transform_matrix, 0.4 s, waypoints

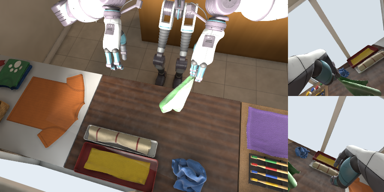R 679 -136 1200, 12 13 -98, 99 -5 11, 34, tips 21 31 154, 30 85 155, 6 86 154. L 688 169 1217, 15 0 -99, -99 4 -15, 0, tips 15 -57 150, 30 -56 152, 7 -67 157. Base. Camera 1101 118 1812, -42 -17 -89, -26 96 -7
right matrix: 0.031 0.993 0.116 0.679 0.990 -0.046 0.131 -0.136 0.135 0.111 -0.985 1.200; gripper: 0.034; thumb: 0.021 0.031 0.154; index: 0.030 0.085 0.155; middle: 0.006 0.086 0.154
left matrix: -0.039 -0.988 0.152 0.688 -0.999 0.039 -0.001 0.169 -0.005 -0.152 -0.988 1.217; gripper: 0.000; thumb: 0.015 -0.057 0.150; index: 0.030 -0.056 0.152; middle: 0.007 -0.067 0.157
base: 0.000 0.000 0.000

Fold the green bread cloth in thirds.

right matrix: 0.077 0.983 0.167 0.688 0.940 -0.128 0.316 -0.128 0.332 0.133 -0.934 1.200; gripper: 0.035; thumb: 0.021 0.030 0.153
left matrix: -0.094 -0.971 0.218 0.710 -0.995 0.096 -0.004 0.176 -0.017 -0.217 -0.976 1.262; thumb: 0.024 -0.080 0.141; index: 0.028 -0.041 0.145; middle: 0.007 -0.051 0.149
